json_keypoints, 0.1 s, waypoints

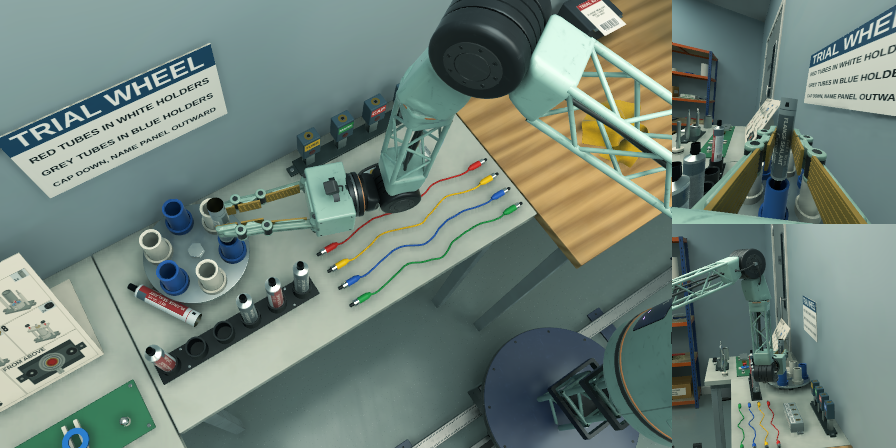R 726 665 1084, 33 95 -1, 95 -33 0, 29. Base. Camera 263 751 2099, 31 -24 -92, -53 -85 4
{"arm": {"points": [686.5, 551.1, 1084.6, 702.4, 672.6, 1084.0, 749.0, 656.5, 1083.9]}, "base": [0.0, 0.0, 0.000]}

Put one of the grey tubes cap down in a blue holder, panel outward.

{"arm": {"points": [685.8, 550.3, 1038.6, 702.8, 671.4, 1038.4, 748.1, 655.6, 1038.1]}, "base": [0.0, -0.3, 0.000]}
